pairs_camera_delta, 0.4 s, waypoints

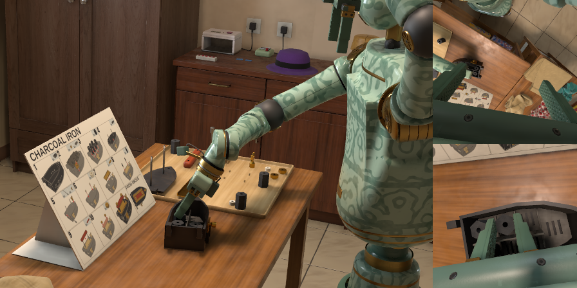R -91 173 1841, -55 82 18, 7 -18 98, 26. L 252 -214 1499, -11 94 34, 0 34 -94, 110. Base. Camera 1635, 6 -94 -33

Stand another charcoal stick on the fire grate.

R: position x=+0 y=+1 z=+0 rotation rx=+0.0 ry=+0.4 rz=+0.2 grip=+13 | L: position x=+0 y=+0 z=+0 | base forward=+0 left=+0 turn_left=+0.0
